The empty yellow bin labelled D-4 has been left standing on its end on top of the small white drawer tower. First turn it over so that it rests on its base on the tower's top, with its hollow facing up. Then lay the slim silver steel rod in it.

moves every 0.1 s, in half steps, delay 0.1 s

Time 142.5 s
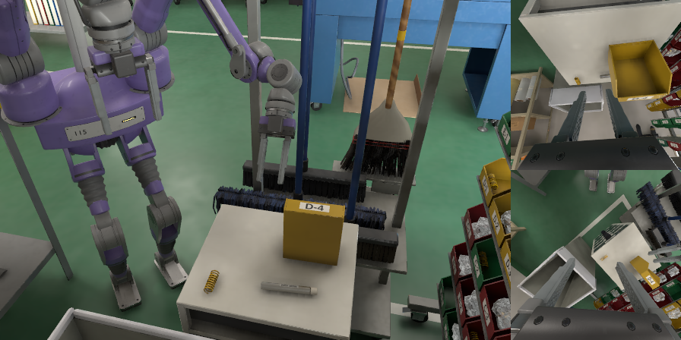C536 R443596415500600500586500551080e368532487 L507649440484571431597500477037e455541527

L549522493
L520552459500498500500
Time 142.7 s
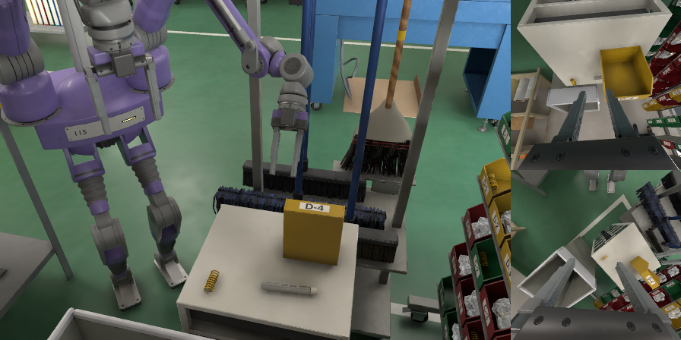C536 R443596415500600500586500551080e368532487 L515650441484571431597500478037e459544527

L503548456500498500500
L498526474
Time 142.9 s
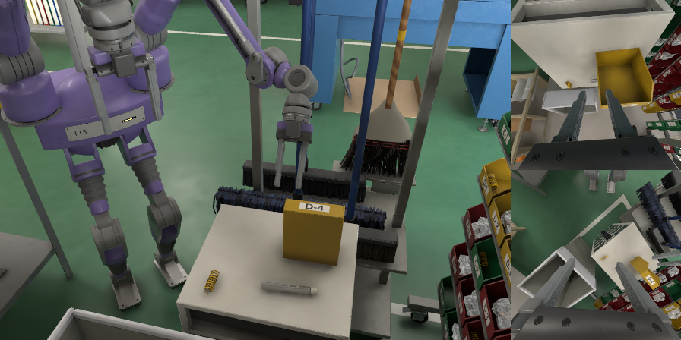C536 R443597415500600500586500551080e368532487 L515655436484571431598500478037e462548524

L497510489
hold
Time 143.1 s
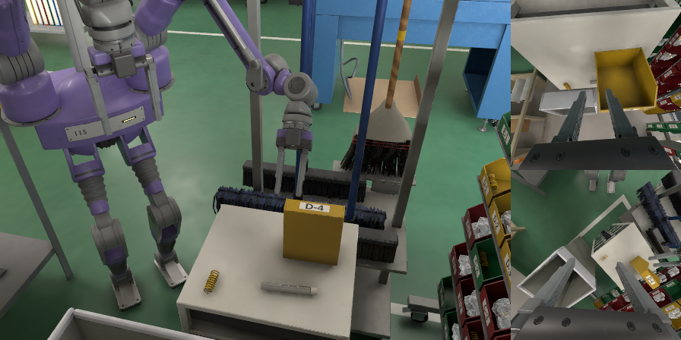C536 R443596415500600500586500551080e368532487 L515657435485571431598500478037e462549523

hold
hold
L498520483
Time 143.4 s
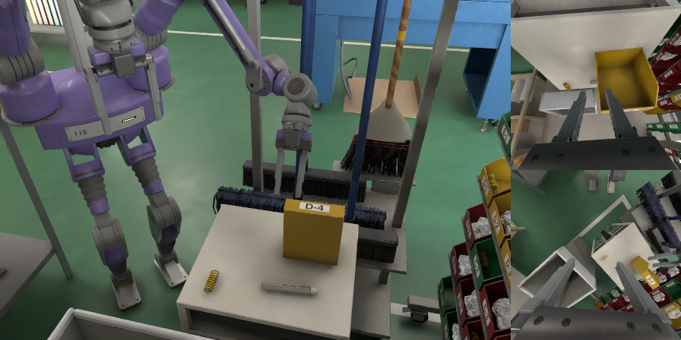C536 R443596415500600500586500551080e368532487 L515657435485571431598500478037e462549523

L498542462
L495562443500502500500
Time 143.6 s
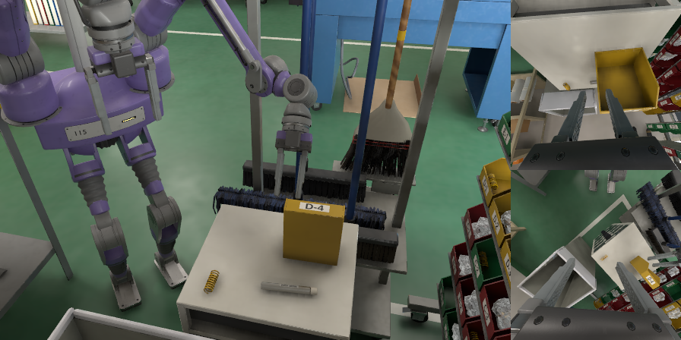C536 R443596415500600500586500551080e368532487 L514658433485571431598500478037e463551522

L492568436
L490552451
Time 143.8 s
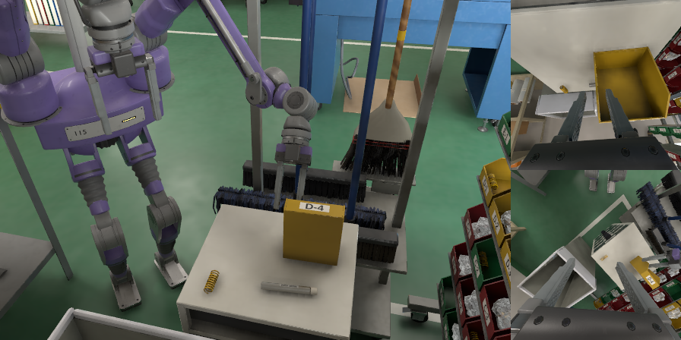C536 R443596415500600500586500551080e368532487 L514667425484571431597500478037e466560515

L494528474
hold
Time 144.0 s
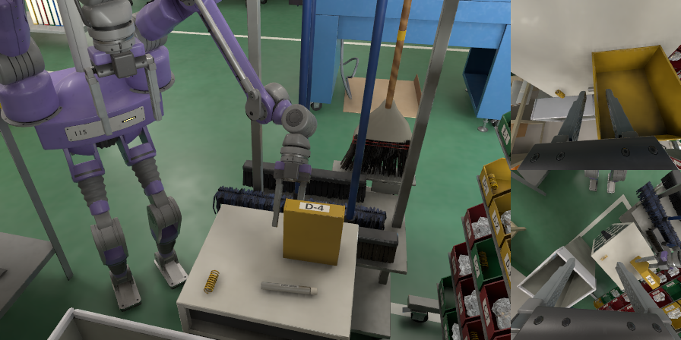C536 R443597415500600500586500551080e368532487 L513671421484571431597500477037e466562514

L499502497
L500500500500500500463
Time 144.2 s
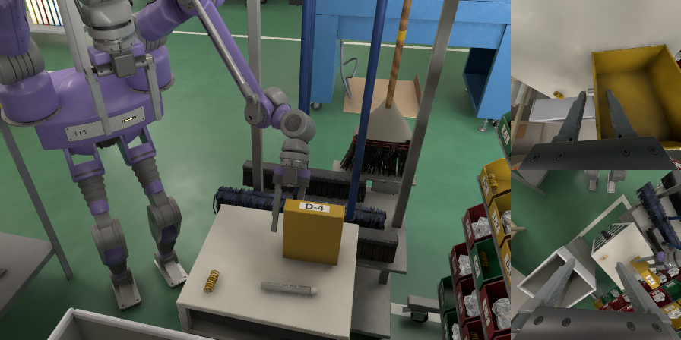C536 R443596415500600500586500551080e368532487 L513672420484571431597500478037e466563513

hold
hold
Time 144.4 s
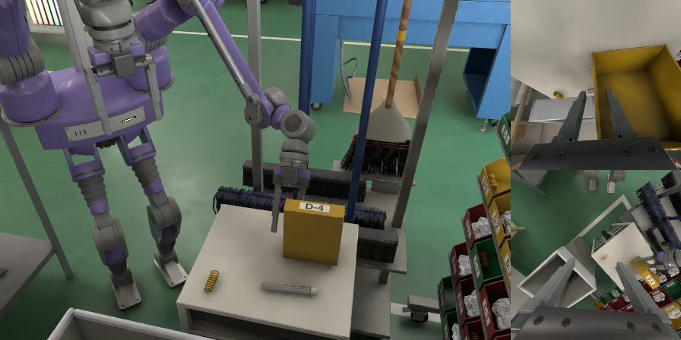C536 R443596415500600500586500551080e368532487 L512672420484571431597500477030e466563513

hold
hold
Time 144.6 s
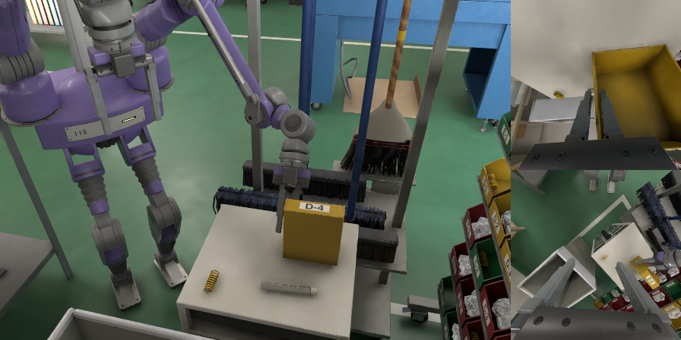C536 R443596415500600500586500551080e368532487 L512672420484571431597500478002e466563513

hold
hold
